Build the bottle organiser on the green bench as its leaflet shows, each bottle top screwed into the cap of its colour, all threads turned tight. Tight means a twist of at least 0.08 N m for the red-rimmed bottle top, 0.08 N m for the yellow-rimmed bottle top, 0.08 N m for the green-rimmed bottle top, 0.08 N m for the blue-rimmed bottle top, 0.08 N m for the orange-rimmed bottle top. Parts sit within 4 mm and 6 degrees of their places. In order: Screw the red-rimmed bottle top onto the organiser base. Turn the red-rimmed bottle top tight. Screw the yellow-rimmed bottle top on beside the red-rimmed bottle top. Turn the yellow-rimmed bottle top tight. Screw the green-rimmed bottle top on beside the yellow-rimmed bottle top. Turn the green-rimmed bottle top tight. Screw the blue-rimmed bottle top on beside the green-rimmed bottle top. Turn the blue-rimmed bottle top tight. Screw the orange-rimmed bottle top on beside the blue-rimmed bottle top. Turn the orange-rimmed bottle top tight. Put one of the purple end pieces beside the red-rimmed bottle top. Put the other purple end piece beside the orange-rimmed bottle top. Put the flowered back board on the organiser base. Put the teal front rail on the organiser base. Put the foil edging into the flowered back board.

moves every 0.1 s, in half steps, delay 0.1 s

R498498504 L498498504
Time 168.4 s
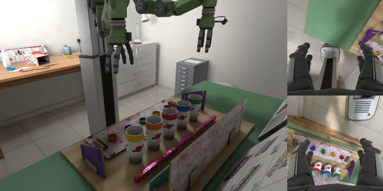C524 R475553446500600500536500593126t518426647i518574647m482574647r482426647e449516514 L575543496500600500464500407126t518574647i518426647m482426647r482574647e528497555

B501498499
B503492495
B507484489
B510475484
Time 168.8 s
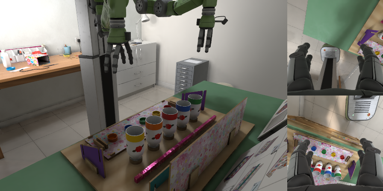C524 R474552444500600500537500593126t518426647i518574647m482574647r482426647e449516512 L575543493500600499463499407126t518574647i518426647m482426647r482574647e528497553

B513468480
B515461475
B517456471
B519451469
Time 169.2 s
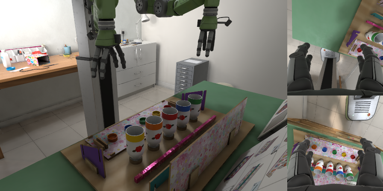C524 R465553426499600500543500590126t518426647i518574647m482574647r482426647e445516498 L569543468500600500457500410126t518574647i518426647m482426647r482574647e527496534

B521447467
B521445464
B521444463
B522443463
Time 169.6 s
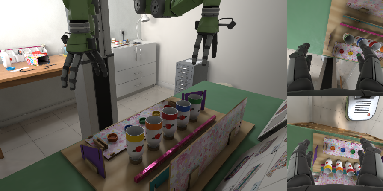C524 R449553399500600500553500585126t518426647i518574647m482574647r482426647e437516474 L557543430500600500447500415126t518574647i518426647m482426647r482574647e522497501

B522443464
B521445465
B520449467
B518454470
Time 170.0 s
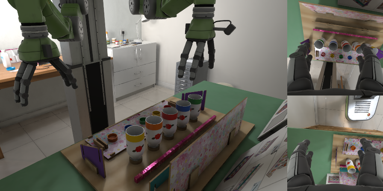C524 R429553373500600501562500579126t518426647i518574647m482574647r482426647e426516449 L539543392500600500438500421126t518574647i518426647m482426647r482574647e512497467

B516459474
R501496508 B513466478
B511473482
B508480487
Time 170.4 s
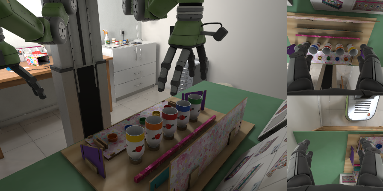C524 R413553357500600501567500574126t518426647i518574647m482574647r482426647e415516432 L525543367500600500433500426126t518574647i518426647m482426647r482574647e503497442

B505488492
hold
hold
R502496508 B500500500
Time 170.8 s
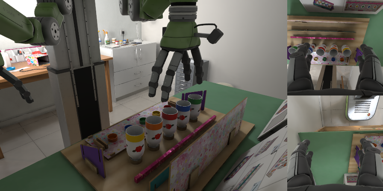C524 R409553353500600501569500572126t518426647i518574647m482574647r482426647e411516426 L521543361500600500431500428126t518574647i518426647m482426647r482574647e500497434

E510503
E534510
E567519
E598528
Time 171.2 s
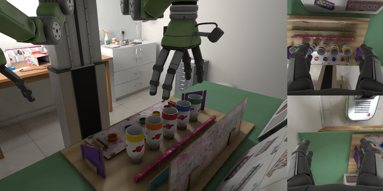C524 R409553354500600500569500572126t518426647i518574647m482574647r482426647e411516426 L521543362500600500431500428126t518574647i518426647m482426647r482574647e500497434

E617534
E621535
E606531
E577523
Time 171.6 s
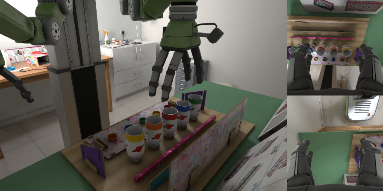C524 R409553353500600500569500572126t518426647i518574647m482574647r482426647e411516426 L521543361500600500431500428126t518574647i518426647m482426647r482574647e500497434

hold
hold
hold
hold
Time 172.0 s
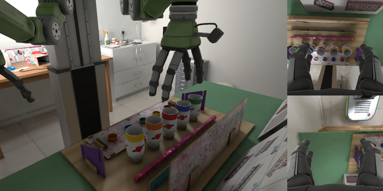C524 R409553353500600500569500572126t518426647i518574647m482574647r482426647e411516426 L521543361500600500431500428126t518574647i518426647m482426647r482574647e500497434

hold
hold
hold
R519500482500496500500t500505500i500495500m500495500r500505500 L510502524500482500500t500495500i500505500m500505500r500495500
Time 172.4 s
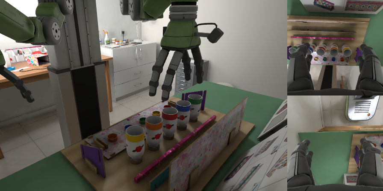C524 R409553353500600500569500572126t518426647i518574647m482574647r482426647e411516426 L521543361500600500431500428126t518574647i518426647m482426647r482574647e500497434

R540502455500492500500t500510500i500490500m500490500r500510500 L521508544500462500500t500489500i500511500m500511500r500489500
R560504438500488500500t500511500i500489500m500489500r500511500e509500438 L533514563500446500500t500488500i500512500m500512500r500488500
R577508433499484499500t500510500i500489500m500489500r500511500e516496434 L540516575500436500500t500491500i500511500m500511500r500489500
R594510447497482500500t500507500i500489500m500489500r500511500e523496444 L543518584500428500500t500494500i500511500m500511500r500489500
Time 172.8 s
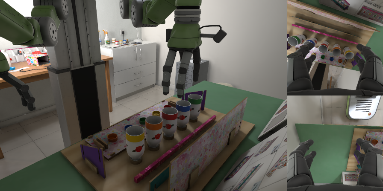C524 R419554343500600501564499577110t518437647i518563647m482563647r482437647e412516417 L526545371500600500457500410108t518562647i518438647m482438647r482562647e501503440

R605510467497478500500t500505500i500489500m500489500r500511500 L544518588501424501500t500495500i500511500m500511500r500489500
R612512494496476499500t500505500i500489500m500489500r500511500 L544518588501424501500t500495500i500511500m500511500r500489500
R613514518497476497500t500506500i500489500m500489500r500511500 L544518588503424500500t500493500i500511500m500511500r500489500
R610514535499476499500t500508500i500489500m500489500r500511500 L544518588503424500500t500492500i500511500m500511500r500489500
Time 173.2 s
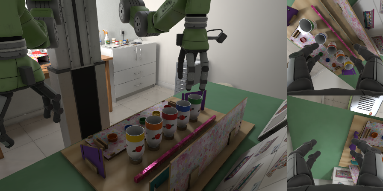C524 R442557337499600500550500587089t518445647i518549647m482549647r482451647e418516407 L536550389500600499513499401088t518555647i518451647m482451647r482549647e503512454

R608514542499476499500t500508500i500489500m500489500r500511500 L544518588503424500500t500492500i500511500m500511500r500489500
R606516548499476499500t500509500i500489500m500489500r500511500 L546520587503424500500t500491500i500512500m500512500r500488500
R603514554500476497500t500509500i500495500m500495500r500505500 L546520587500424500500t500491500i500512500m500512500r500488500
R601514561500476497500t500509500i500495500m500495500r500505500 L544520585500424500500t500491500i500512500m500512500r500488500
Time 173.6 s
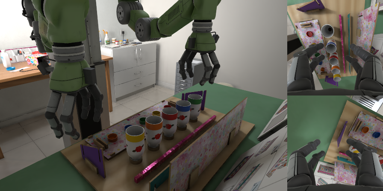C524 R466561346499600500533500594065t518455647i518536647m482536647r482464647e425519408 L546554408500600500565500424064t518544647i518464647m482464647r482536647e504519466

R598512563500476497500t500510500 L544520585503424500500t500490500i500513500m500513500r500487500
R593512569501476499500t500506499i500487498m500487498r500513498 L544518585503424500500t500488500i500512500m500512500r500488500
R590512575500476500500t500502500i500499500m500499500r500501500 L543518587500426500500t500488500i500506500m500506500r500494500
R588512576499474499500t500502500 L541518585500426500500t500487500i500505500m500505500r500495500
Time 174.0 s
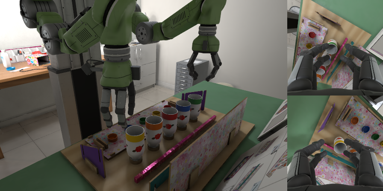C524 R487564360499600500516500599047t518466647i518529646m482529646r482471646e432521411 L556558427500600500596500473036t518531647i518479647m482479647r482521647e505523477

R585510579500474497500 L543518584503424500500t500497499i500506498m500506498r500494498
R584510580501476499500i500502500m500502500r500498500 L543518584503424500500t500488496i500519493m500519493r500481493
R584510577501476499500e541480513 L541520585501426499500t500495500i500501500m500500499r500499500
R581510574501476499500 L540516578501430499500t500493498i500506498m500506498r500494498
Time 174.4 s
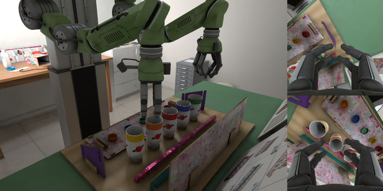C524 R507567377499600500496500600050t518467647i518533647m482533647r482467647e440522414 L566563446500600500595500530012t518519645i518491643m482491643r482509643e506527485

R574510567500478497500 L536514571500436500500t500501501i500491503m500491503r500509503
R553522549500484497500 L529512558500448500500t500501501
R527530527501490499500 L519508543501462499500
R507522510 L507502521501480499500m500497501
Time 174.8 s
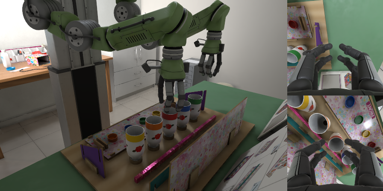C524 R521571390499600499482500598050t518467647i518533647m482533647r482467647e449519417 L574566460500600499573501568018t518518646i518484646m482484646r482516646e508531490

R499506501
R496498499500500497500 L496496499
R496498499
hold
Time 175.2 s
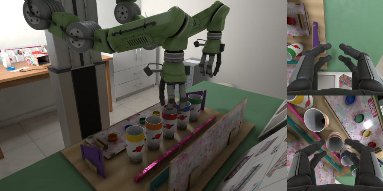C524 R522573391500600500481500598050t518467647i518533647m482533647r482467647e450520417 L574566462500600500569500572019t518518646i518483646m482482646r482517646e508532490

hold
hold
hold
R494498500 L494496500
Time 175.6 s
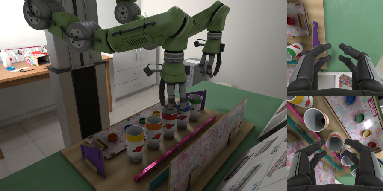C524 R522573391500600500481500598050t518467647i518533647m482533647r482467647e450520417 L574566462500600500569500572019t518518646i518483646m482482646r482517646e508532490

hold
hold
hold
hold
R496508499
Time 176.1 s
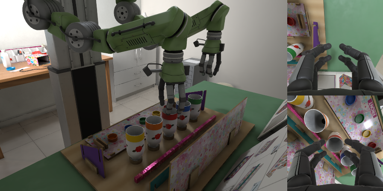C524 R521573391500600500481500598050t518467647i518533647m482533647r482467647e449520417 L574566462500600500569500572019t518518646i518483646m482482646r482517646e508532490

R494518497t500503500i500497500m500497500r500503500
R494522500t500504499i500495499m500495499r500505499
R497518500t500502500i500498500m500498500r500502500
R497512500t500505500i500495500m500495500r500505500
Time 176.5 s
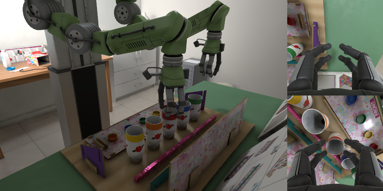C524 R521576390500600500481500598045t518470647i518530647m482530647r482470647e449522417 L574566462500600500569500572019t518518646i518483646m482482646r482517646e508532490

R497504500i500495500m500495500r500505500
Rt500505500i500495500m500495500r500505500
Rt500502499i500496499m500496499r500504499
Rt500506498i500491497m500491497r500509497
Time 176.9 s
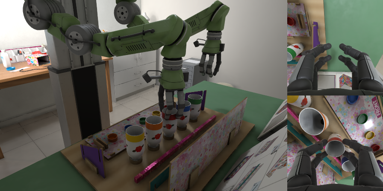C524 R521578390500600500481500598037t518474647i518527647m482526647r482473647e449522417 L574566462500600500569500572019t518518646i518483646m482482646r482517646e508532490

R497494500500496500500t500508497i500486496m500487496r500514496
R497472500500476500500
R497446500500452500500i500488497m500489497
R497422503500426500500
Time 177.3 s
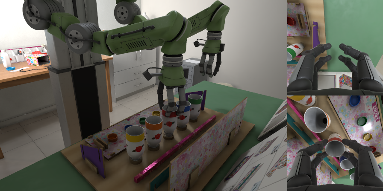C524 R521574390500600500468500595034t519475646i518525646m482525646r482474646e449521417 L574566462500600500569500572019t518518646i518483646m482482646r482517646e508532490

R497406506500408500500
R498404513500400500500
R500410520500396500500
R501430538501396501500
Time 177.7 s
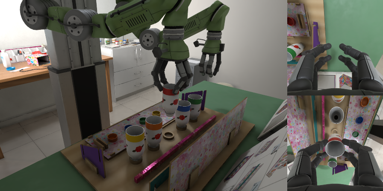C524 R521554392501600500415501553034t519475646i518525646m482525646r482475646e450511417 L574566462500600500569500572019t518518646i518483646m482482646r482517646e508532490

R504450558501396501500
R505474582500396500500
R506492600500396500500
R506500606500398500500e500496537
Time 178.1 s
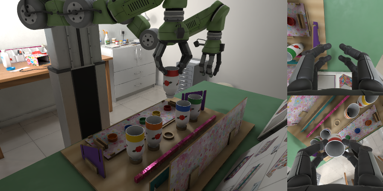C524 R522546407500600500403500476034t519475646i518525646m482525646r482475646e449501422 L574566462500600500569500572019t518518646i518483646m482482646r482517646e508532490

R507498608500398500500e504504535
R507500605500396500500
R506506598501396499500e508500531
R503532572503398500500e505514523
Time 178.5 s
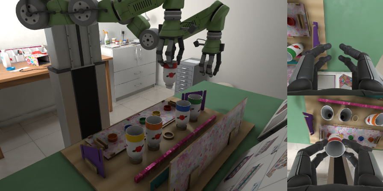C524 R525546430500600499449499414034t519475646i518525646m482525646r482475646e449500430 L574566462500600500569500572019t518518646i518483646m482482646r482517646e508532490

R501558547503398500500
R498580521501400499500
R497592503501404499500
R497582497501422499500
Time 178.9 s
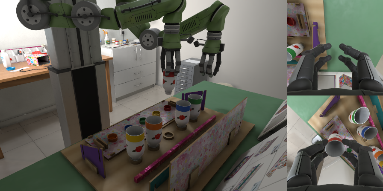C524 R525560440499600500523500403034t519475646i518525646m482525646r482475646e449505434 L574566462500600500569500572019t518518646i518483646m482482646r482517646e508532490

R497562497501442499500
R496532499500468497500
L499498501
R497498500500500500500
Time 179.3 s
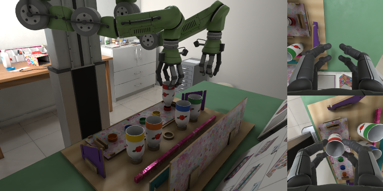C524 R525571439500600500557500418034t519475646i518525646m482525646r482475646e448509434 L574566462500600500569500572019t518518646i518483646m482482646r482517646e508532490

hold
hold
R496508499t500506499i500490497m500491498r500511497
R496514499501500499500t500504499i500492498m500493498r500509498
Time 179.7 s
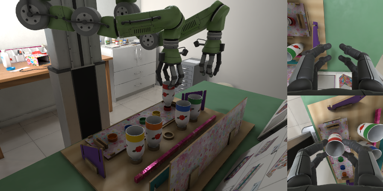C524 R525571439500600500557500418034t519475646i518525646m482525646r482475646e448509434 L574566462500600500569500572019t518518646i518483646m482482646r482517646e508532490

R496514499t500503499i500493498m500494498r500507498
R497512500499508499500i500494499m500495499r500506499
R497506500500546500500t499502500i500495499m500496500
R497500500501588499500i500496499m500497500r500505499e501504499
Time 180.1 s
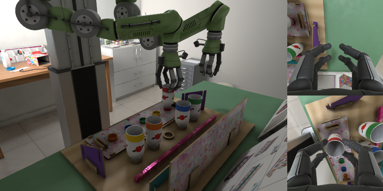C524 R525575439500600500551500414035t519475646i518525646m482525646r482474646e448511434 L574566462500600500569500572019t518518646i518483646m482482646r482517646e508532490

R497500500500606500500
R497500500500610500500i500497499
R497500500500610500500r500504499
R497500500500610500500t500502499
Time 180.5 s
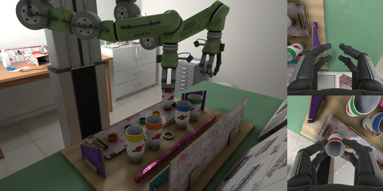C524 R525575439500600500474500403035t518474646i518526646m482525646r482474646e448513434 L574566462500600500569500572019t518518646i518483646m482482646r482517646e508531490

R497500500500610500500
R497500500500610500500
R497500500501610499500m500497499
R497500500501608499500
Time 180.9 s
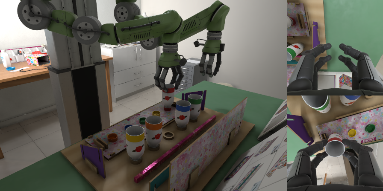C524 R525575439500600500411500454036t518474646i518526646m482525646r482474646e448516434 L574566462500600500569500572019t518518646i518483646m482482646r482517646e508531490

R497500500500608500500t500501500
R497500500501610501500
R497500500501610501500
R499500499500610500500
